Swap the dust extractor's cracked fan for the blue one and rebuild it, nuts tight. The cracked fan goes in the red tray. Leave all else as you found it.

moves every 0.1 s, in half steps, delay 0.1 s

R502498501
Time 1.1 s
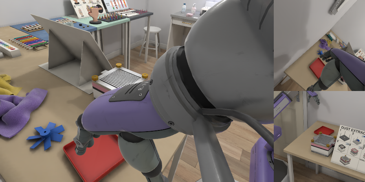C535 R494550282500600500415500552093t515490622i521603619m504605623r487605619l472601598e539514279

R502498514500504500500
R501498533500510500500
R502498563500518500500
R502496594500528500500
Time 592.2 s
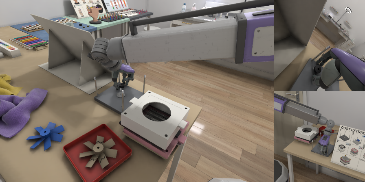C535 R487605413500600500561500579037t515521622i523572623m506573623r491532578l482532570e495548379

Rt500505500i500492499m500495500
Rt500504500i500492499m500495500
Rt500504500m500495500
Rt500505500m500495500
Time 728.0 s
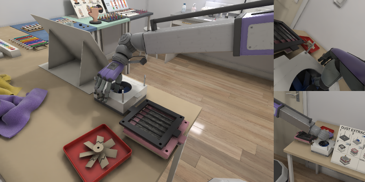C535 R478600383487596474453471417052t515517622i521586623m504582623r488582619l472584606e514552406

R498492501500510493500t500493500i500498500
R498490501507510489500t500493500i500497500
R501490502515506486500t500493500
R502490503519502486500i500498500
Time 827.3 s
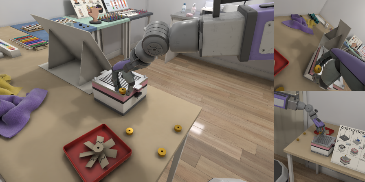C535 R491583372502600500420501560032t515524622i524570623m507571623r491531576l482531568e538528350

R502498503497400502500l500500502
R499498503497396502500
R499496503497394502500l500500501
R501496502497392502500
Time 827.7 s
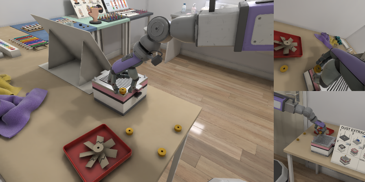C535 R491583372501600501400501491031t515524622i524570623m506570623r491531578l482532570e540528367

R500496500496392500500
R500498500497392499500
R500498500497392499500
R501498502496392498500
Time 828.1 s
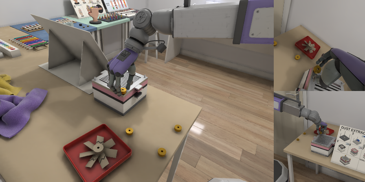C535 R491583372500600502436501423031t515524622i524570623m506570623r491531578l482532570e527528382

R501498502498392497500
R500498500498394497500
R500498500498424497500
R500498500498464497500
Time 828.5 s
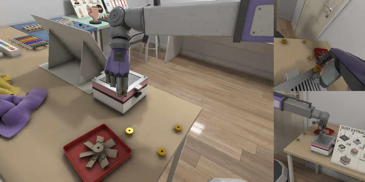C535 R491583372499600501509501400031t515524622i524570623m506570623r491531578l482532570e507529387

R503498501499492498500
hold
Rt500501500m500499500
Rt500504500i500497500m500495500
Rt500505500i500496500m500494500
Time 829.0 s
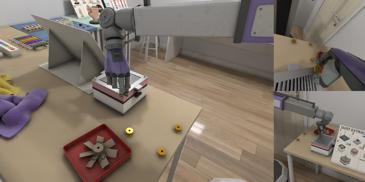C535 R491583372500600500524500403031t515524622i524570623m506570623r491531578l482532570e503529387

Rt500505500m500494500
Rt500504500i500496500m500494500
Rt500504500i500496500m500494500
Rt500499500i500496500m500499499
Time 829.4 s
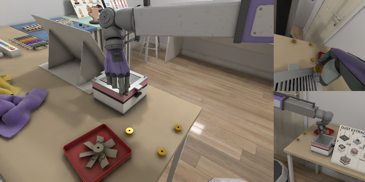C535 R491583372500600500524500403020t515529622i524566623m506564624r491531578l482532570e503529387

Rt500503499i499499500m500497499
Rt501511496i499496499m500493497r500499497l501500499
Rt502517494i498493498m500490496r500499496l502499496
Rr500499496
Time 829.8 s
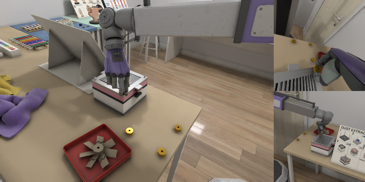C535 R491583372500600500524500403018t515530622i524564623m506563623r491531577l482532569e503529387

R503498501500530500500r500499496l502499496
R503498501500574500500r500499496l501499496
R503498501501600502500i499493498r500499496l501499496
R503496501501608502500t502517494i499491498m499489496r500499496l501499496
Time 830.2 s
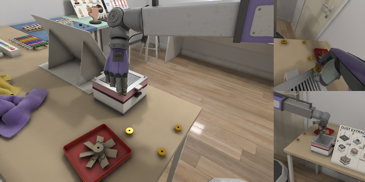C535 R491584372501600500490500401018t515531621i523564623m507562623r492530573l483530564e509529388

R503496501499610503500t502520493r500499496l501500497
R503498501499608503500t503521492i499490497m499488495r500499496
R503498498501608502500r500499496l500501498
R503498498501610502500r500499496
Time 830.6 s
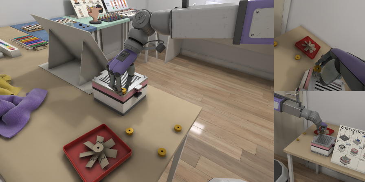C535 R491584372501600500422501438017t515531622i524564623m506562623r492529569l484530560e529529382

R502498499501608502500i498490498r500500496l500501499
R502498499501606502500i498491498l500501499
R502496499503600501500
R502498499503596501500r500500497
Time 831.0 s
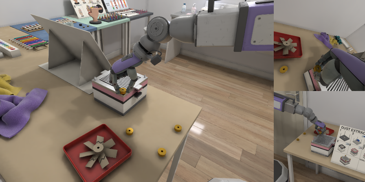C535 R491584372501600499401501511017t515531621i524564623m506562623r492528566l483531557e540528365

R501498497503596501500
R501498497503600501500
R502498499503602501500
R500498500503604501500
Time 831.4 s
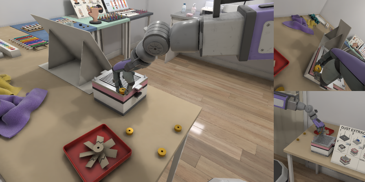C535 R491584372500600499439501579017t515531621i524564623m506562623r492528564l483531557e535528346

R500498500503608501500
R500498500502608499500
R500498500501608497500
R498498501501610497500
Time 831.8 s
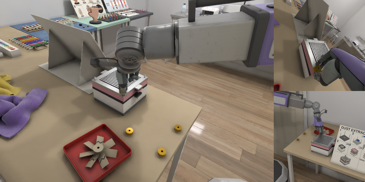C535 R491584372499600499503501600017t515531621i524564623m506562623r492528564l483531557e522529340

R500498500501608497500
R500498500501610497500
R501496502501596497500
R501496502499556498500
